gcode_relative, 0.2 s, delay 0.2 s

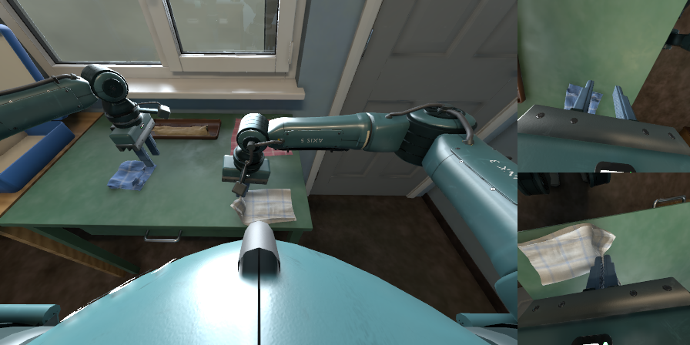R 399 51 836, -1 20 -98, -6 98 20, 4. L 484 310 891, -1 -1 -100, -100 -2 1, 36. Base. Head 0 50. Camera 106 0 1268, 65 0 -76, 0 -100 0

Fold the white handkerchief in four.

T1 G91 G1 X1.6 Y-22.9 Z0.8 A4.6 B-0.1 C-0.5 S3.7
